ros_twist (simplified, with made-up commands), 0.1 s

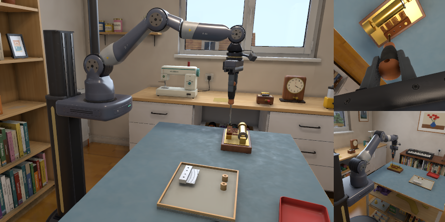R 696 44 240, 1 1 -100, -25 -97 -1, 31. Base. Camera 779 -1085 422, -31 92 -26, 95 32 2

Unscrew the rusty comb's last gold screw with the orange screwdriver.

twist: {linear: {x: 0.000, y: 0.000, z: 0.000}, angular: {x: -0.02, y: 0.03, z: 0.09}}
gripper: {position: 0.021}
cmd_vel: {linear: {x: 0.000, y: 0.000}, angular: {z: 0.00}}
